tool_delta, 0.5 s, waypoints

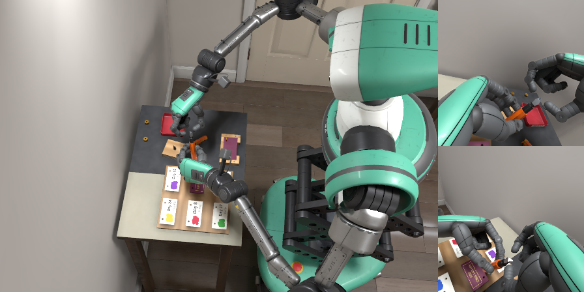R -45 1134 726, 12 88 -46, -87 -13 -48, 11, tips 17 28 106, 17 66 108, 6 43 74, -10 40 66, -22 39 59. L -38 1168 696, -5 46 88, 100 0 6, 10, tips 16 -31 126, 24 -58 126, 5 -56 126, -10 -43 57, -21 -39 54. Base. Camera 1988, 3 85 52, 100 -4 0

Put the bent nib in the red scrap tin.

R500497503500499601499t500500500i499500500m500500499r500500500l501500500 L500500500500500500490t501476492i497511496m500511493r500501500l500499500 B500500500
